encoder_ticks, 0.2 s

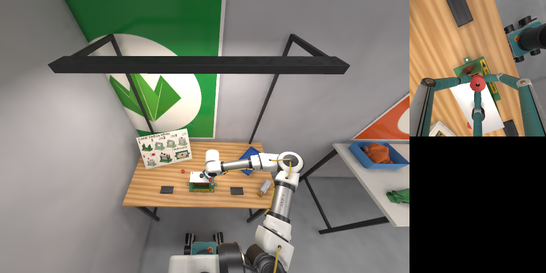R joints 108 32 -114 123 95 -71 -38, 472 -58 165, 0 0 -100, -57 82 0, 28, tips 0 -20 198, 18 10 199, -18 10 199. Torso joints 442. Base. Camera 60 -9 1115, 66 -1 -76, -2 -100 0
3279,2415,754,3449,3131,1244,1615,28,0,-20,198,18,10,199,-18,10,199,442,0,0,2048

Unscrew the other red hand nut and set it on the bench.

3271,2418,765,3452,3126,1236,1180,13,0,-6,194,-2,-1,191,4,1,191,442,0,0,2048
